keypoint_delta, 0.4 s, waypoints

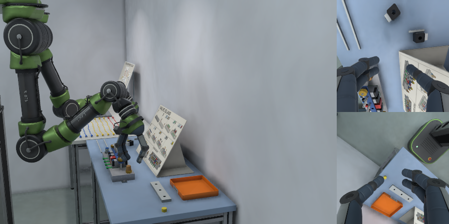R -124 412 1189, 0 100 0, -88 0 47, 35, tips 0 -26 146, 12 26 146, -12 26 147. L -212 517 2002, 1 100 -8, 99 -1 11, 54, tips 0 36 145, 12 -35 147, -12 -35 146. Base. Camera 1453, 0 21 98, 100 0 0

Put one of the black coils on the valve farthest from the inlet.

R499500500505500498497500502t500500500i500500501m500500500 L581572563508500505506499470t500500500i500500500m500500500 B500500500
